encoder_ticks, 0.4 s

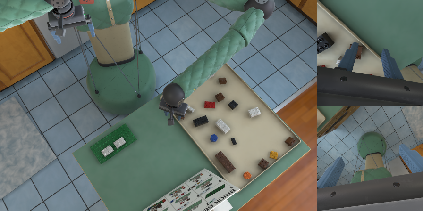R joints 116 40 -75 125 -56 103 -89, 489 -82 449, 0 0 -100, 0 -100 0, 110. L joints 95 51 -101 113 89 -81 27, 714 221 68, 0 0 -100, -57 -82 0, 47. Torso joints 658. Camera 1204 79 1335, -40 7 -91, 22 97 -3
3363,2506,1196,3470,1414,3220,1040,110,3125,2628,894,3335,3062,1124,2359,47,658

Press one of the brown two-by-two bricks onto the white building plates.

3362,2506,1196,3470,1413,3220,1040,110,3131,2744,887,3361,3057,1118,2043,47,659
